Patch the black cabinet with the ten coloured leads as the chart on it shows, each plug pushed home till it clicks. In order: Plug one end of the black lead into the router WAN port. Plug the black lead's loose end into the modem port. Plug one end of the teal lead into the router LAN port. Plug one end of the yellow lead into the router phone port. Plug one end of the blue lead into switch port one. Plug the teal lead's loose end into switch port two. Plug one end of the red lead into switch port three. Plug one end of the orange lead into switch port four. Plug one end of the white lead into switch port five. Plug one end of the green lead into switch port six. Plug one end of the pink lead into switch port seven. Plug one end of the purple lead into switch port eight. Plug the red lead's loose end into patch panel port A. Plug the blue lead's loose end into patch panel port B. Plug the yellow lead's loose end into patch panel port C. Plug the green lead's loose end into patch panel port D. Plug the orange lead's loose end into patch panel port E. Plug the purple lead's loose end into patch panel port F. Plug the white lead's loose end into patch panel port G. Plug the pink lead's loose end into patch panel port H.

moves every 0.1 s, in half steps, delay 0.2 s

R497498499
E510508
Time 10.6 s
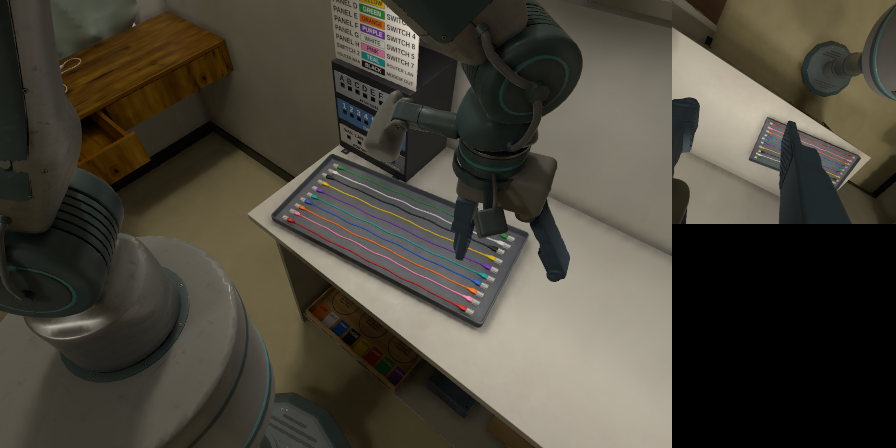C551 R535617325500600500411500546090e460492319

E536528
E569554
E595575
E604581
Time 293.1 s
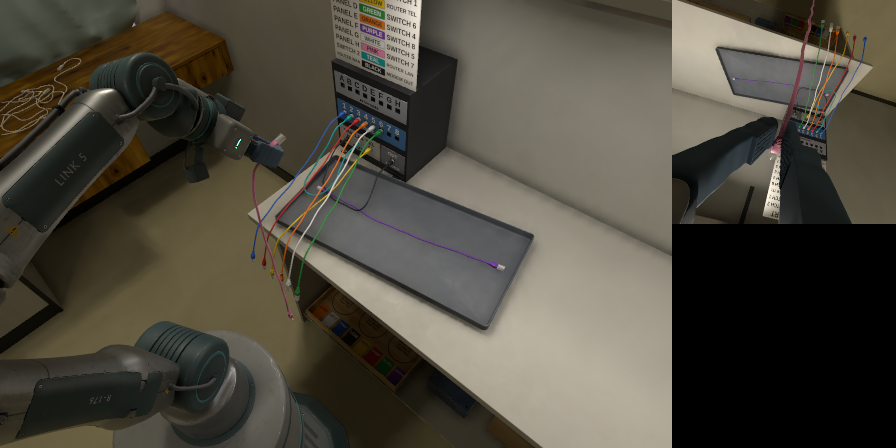C551 R467625387543581540429502571010e406583272

R553570546487510510500
R558560558489508509500
R558552564492506506500
R552548570495502506500
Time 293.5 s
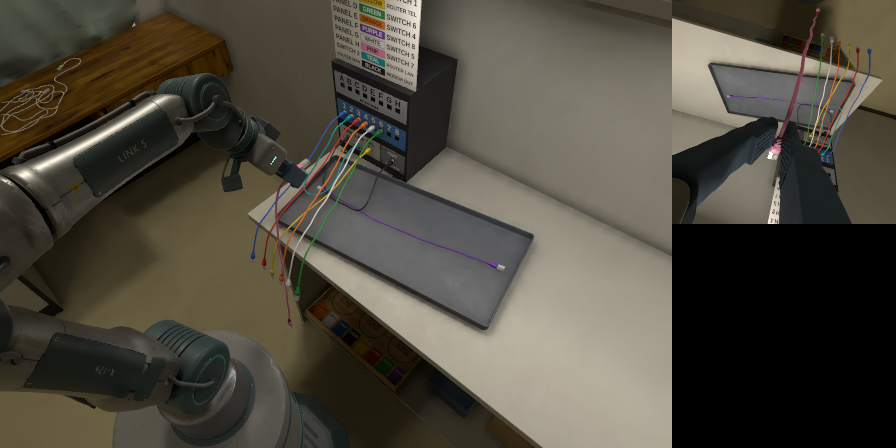C551 R475644394538588529433504574010e409576289

R544546579496500504500
R540542583500498503500
R539538587501498501500
R539534588501498501500
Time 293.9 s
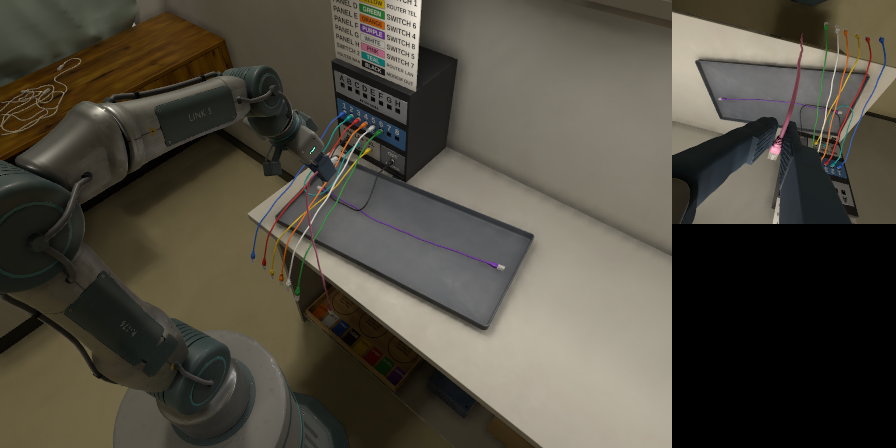C551 R486656409534591523434505575010e420572313

R539534590503496500500
R537536589504496501500
R537538586
R535544585503496500500
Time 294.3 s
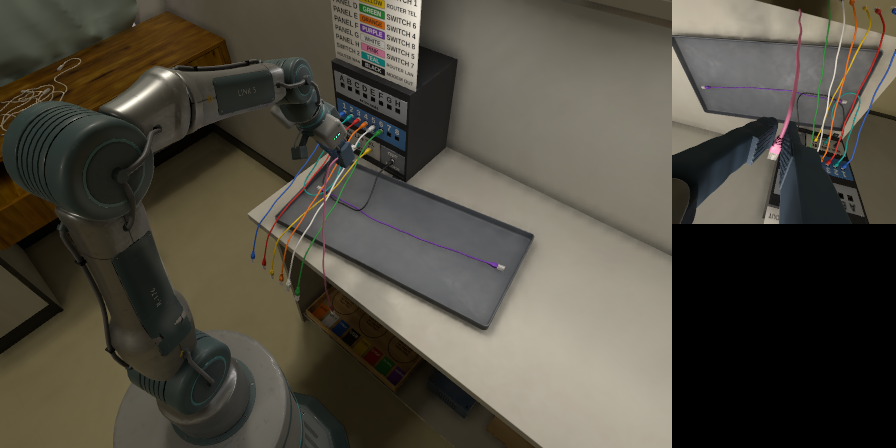C551 R495665428532592523433504574010e431573333

R529550583
R522556582503494500500
R517558580501494501500
R515562579501494501500
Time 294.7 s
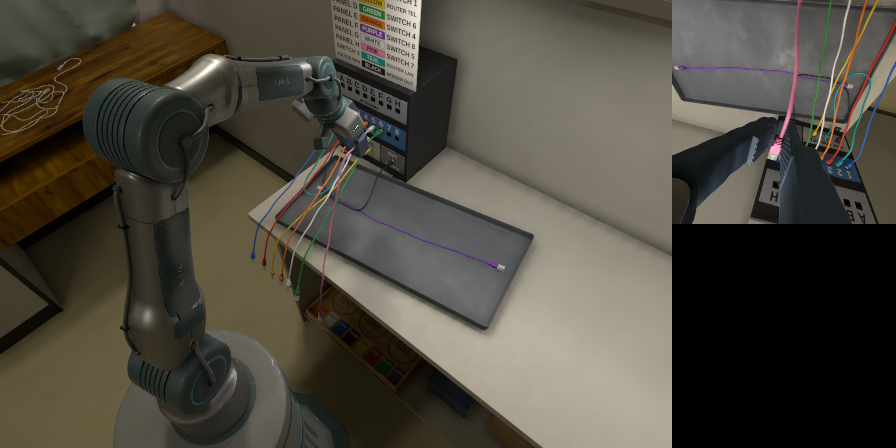C551 R502676446530592524432503573010e441580351

R514564576501494501500
R516564571
R519558563
R523548547501498499500
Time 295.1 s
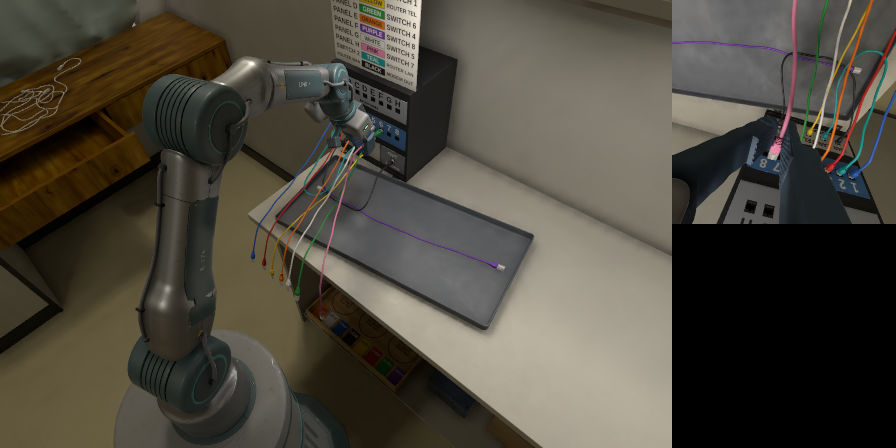C551 R506690462528593525429502570010e448590368

R523534530
R518516513
hold
hold
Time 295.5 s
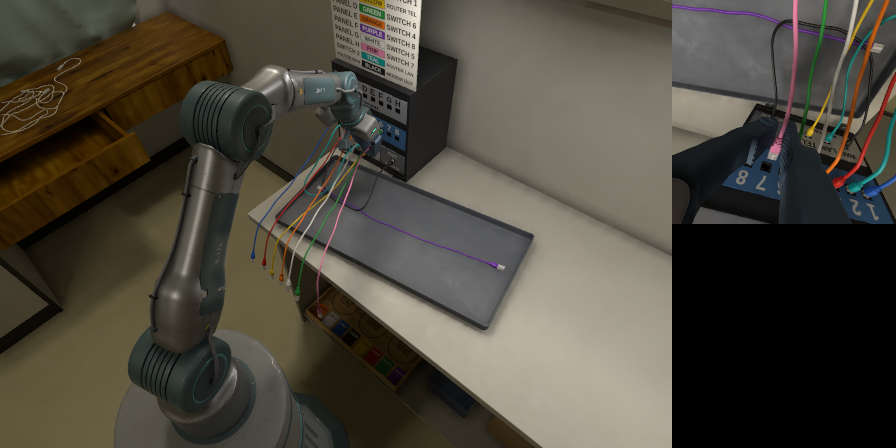C551 R511702473527593525428502569010e454600379

R499496499
hold
hold
hold
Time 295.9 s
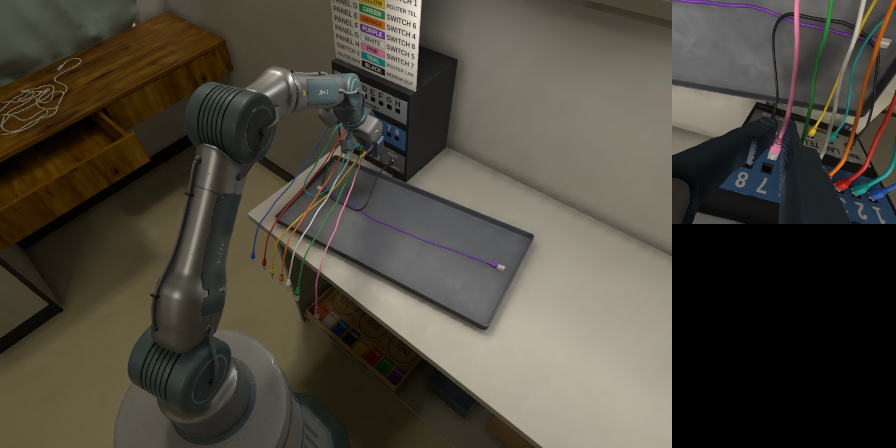C551 R512702474528593526428502569010e454601380

hold
hold
R500496494
R500494494
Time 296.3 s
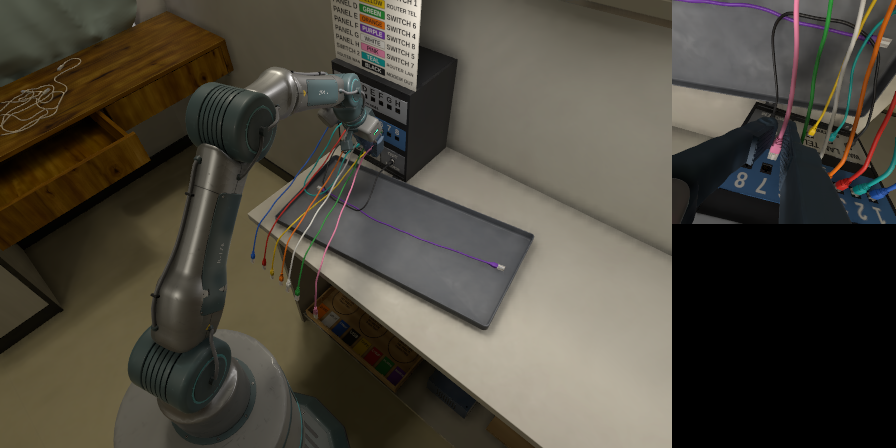C551 R512702474528593526428502569010e454601380

hold
hold
R500498497
hold
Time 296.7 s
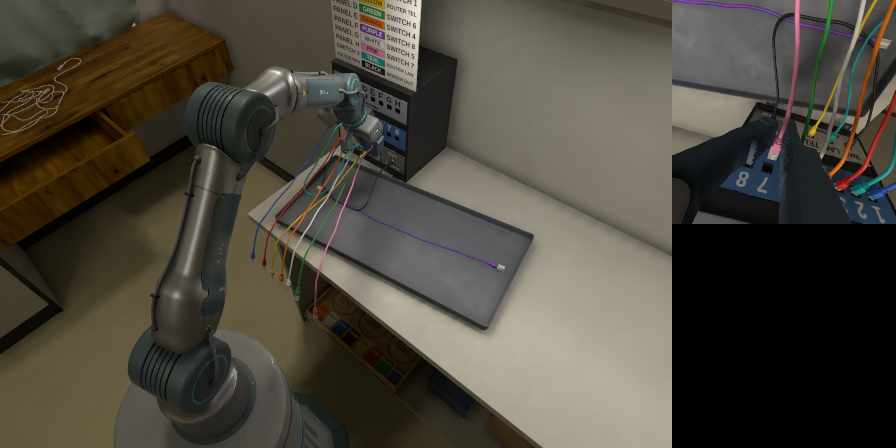C551 R512702474528593526428502569010e454600380

R506496503500500503500
R515496516501502507500
R519496520
R518496516
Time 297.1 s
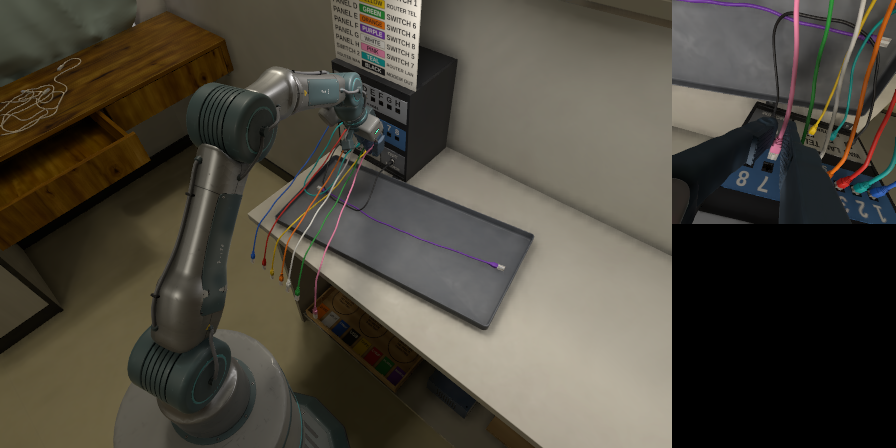C551 R513702474526593526428501569010e455601380

R513496510
R510496507503500500500
R507498504
R507496504
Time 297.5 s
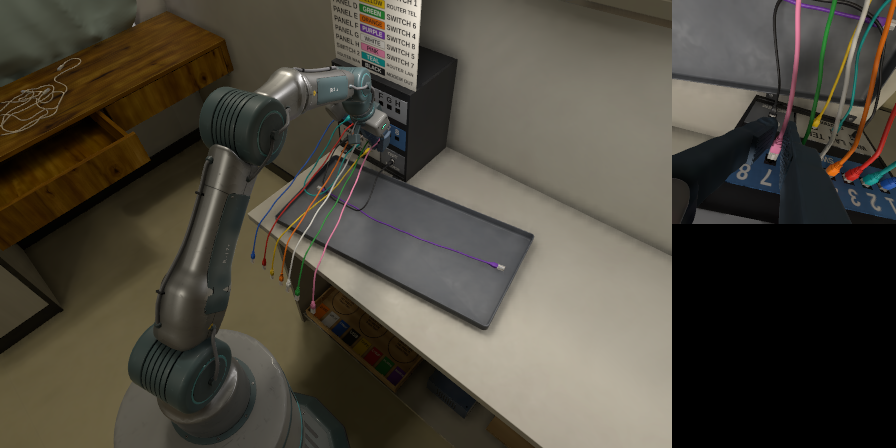C551 R516702478525593526428500570010e458605383

R507496504
R506496503
R504496501
R504496501500500500500
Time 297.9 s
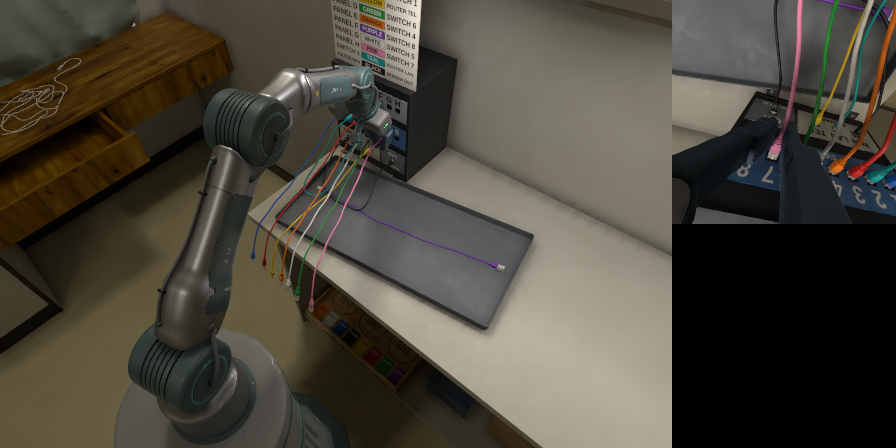C551 R518702480525593526428499570010e458606384

hold
hold
hold
hold
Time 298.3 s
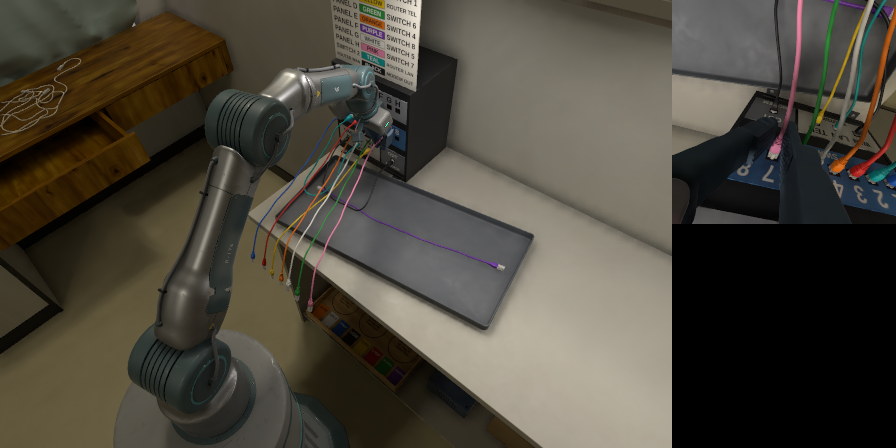C551 R518702480524593526429499570010e459607384

R506496503
R510496507
R514496511
R514496511
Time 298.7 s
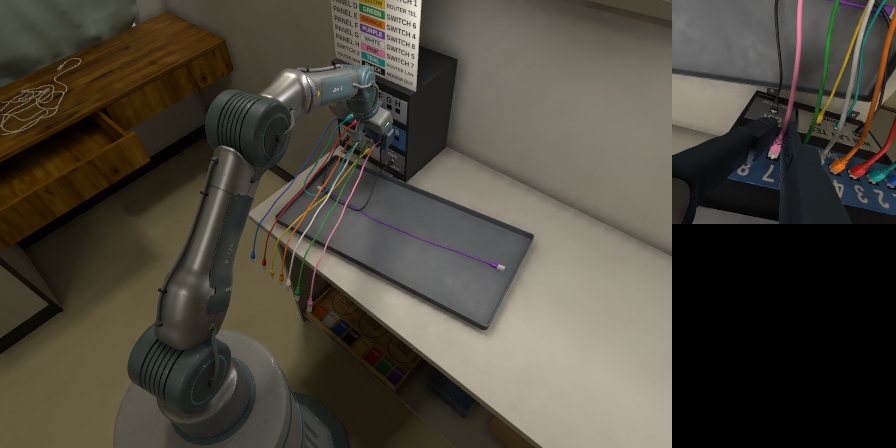C551 R518702480524593526429499570010e459607384

R514496511
hold
hold
hold
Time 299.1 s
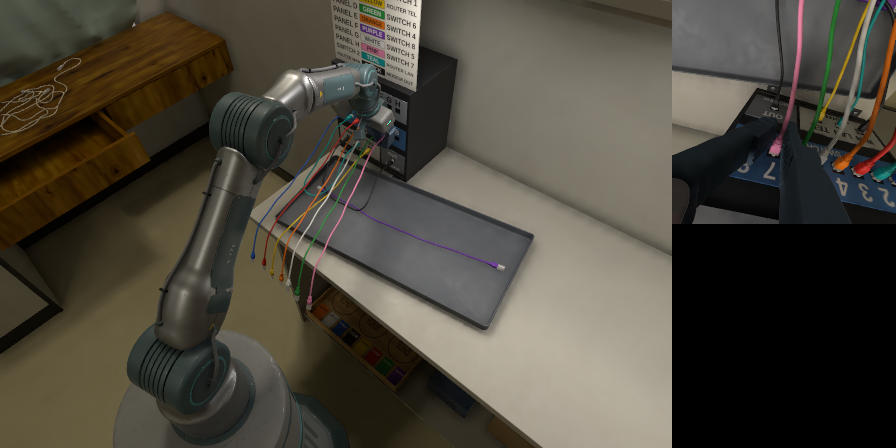C551 R519702481524594526429499570010e460609386

R511494509
R513494510
hold
hold
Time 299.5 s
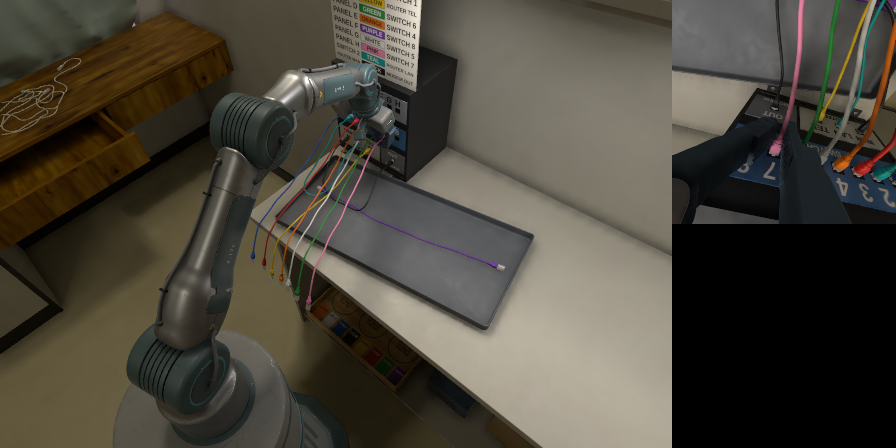C551 R519702481524594525429499570010e460610386

R506494503
R500494497
R499494496
hold
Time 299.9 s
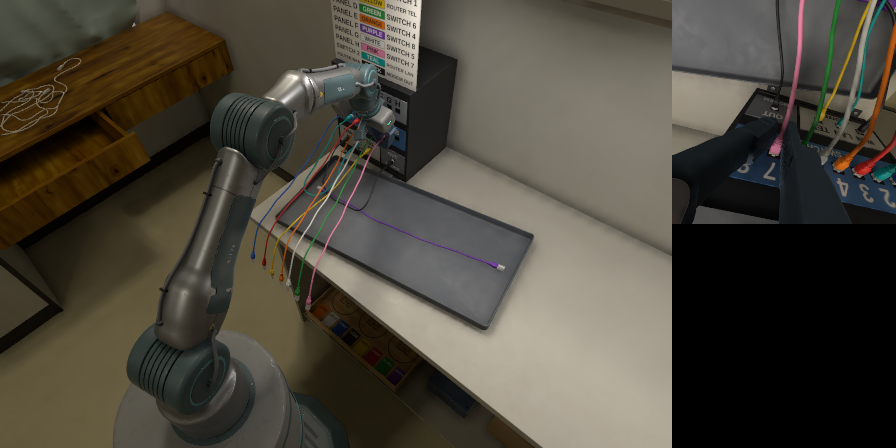C551 R519702481524594526428499570010e460610386

R499494496
hold
R499494496500500500510
R499494496500500500506
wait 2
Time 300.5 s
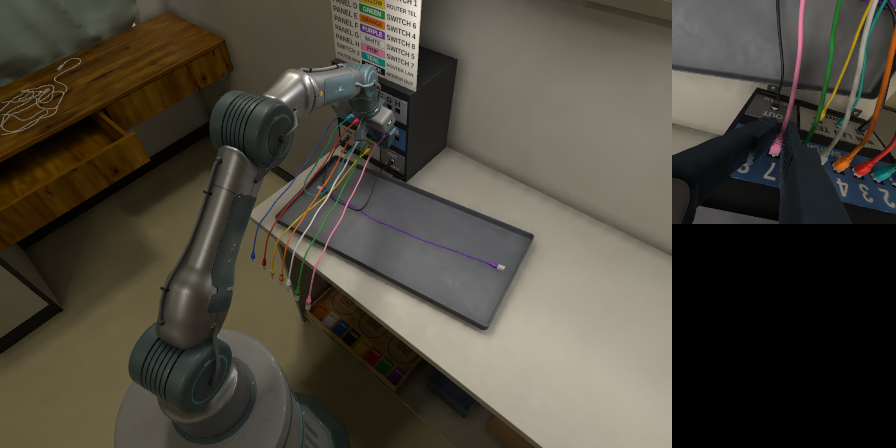C551 R519702481524594526428499570010e460609385

R499494496
R496486496
R493474493
R486452486
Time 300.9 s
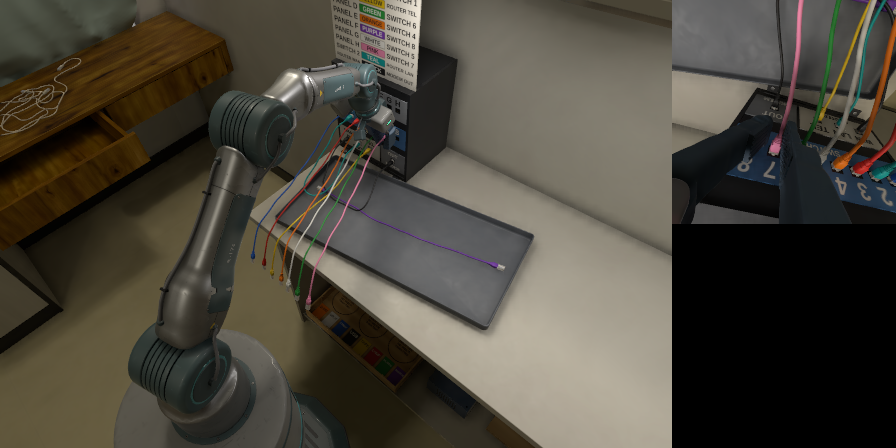C551 R519702481524593526428499570016e460608385

R483436474500502500500
R485436439496506501500
R494450402491510503500
R508466381490516504500
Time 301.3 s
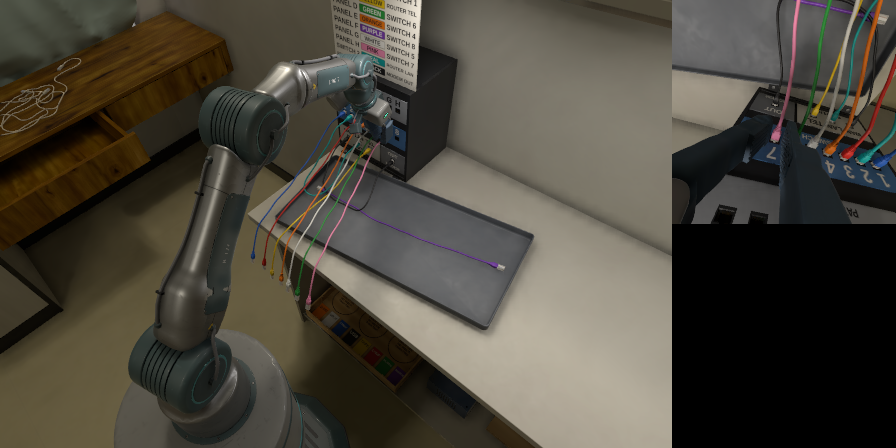C551 R517693479525593526429499570016e457603381

R521478376489520503500
R546494383487530499500
R567504395488536495500
R585518407489540492500
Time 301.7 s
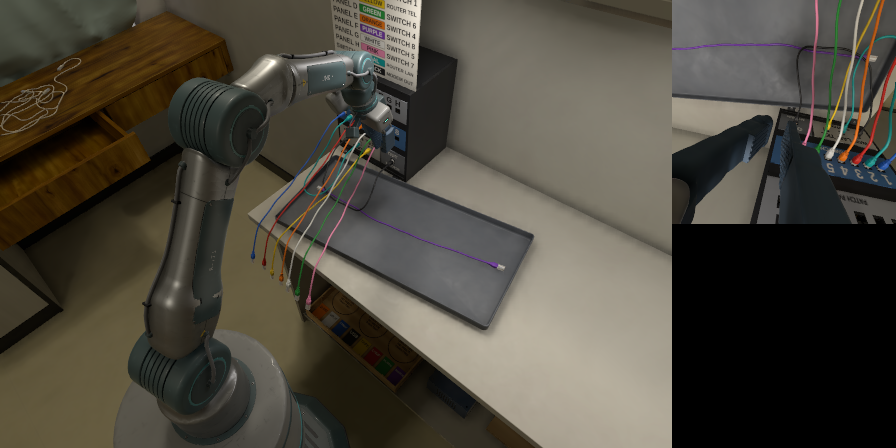C551 R518685456525595518436502577016e454591368

R592528412488542490500
R595536418489544487500
R595538423490544484500
R596542426492544482500
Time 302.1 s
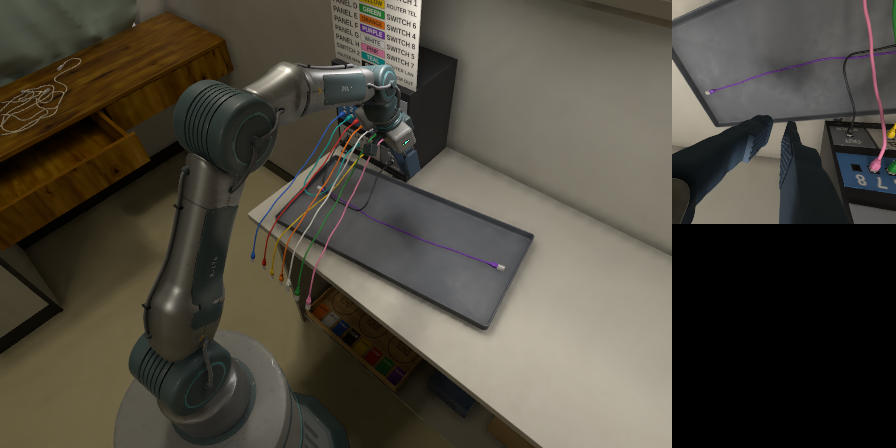C551 R534689436532595502460511591016e459591364

R596544428492544479500
R593544429494544474500
R585544435495542471500
R575542442497538470500
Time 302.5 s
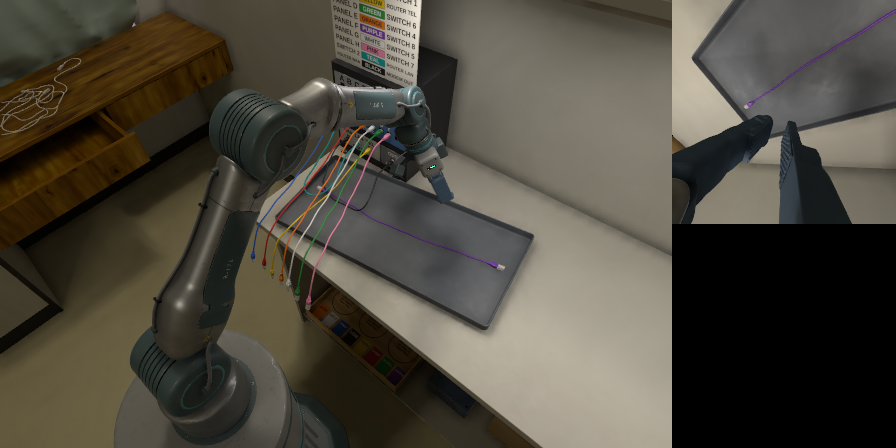C551 R554697421541590485493520598016e468598367

R567540447499534468500
R558536453500530468500
R548534458502526468500
R542534462502524467500
